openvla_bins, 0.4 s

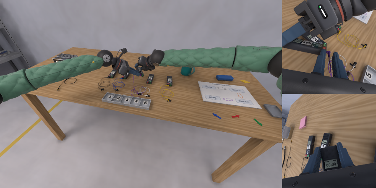R -15 -189 842, -53 5 85, 82 29 50, 37. L -23 -130 748, 82 30 49, 24 61 -76, 16. Camera 479, 0 -77 -64

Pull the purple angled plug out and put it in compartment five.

128 128 128 128 128 128 63 130 128 128 128 128 128 1
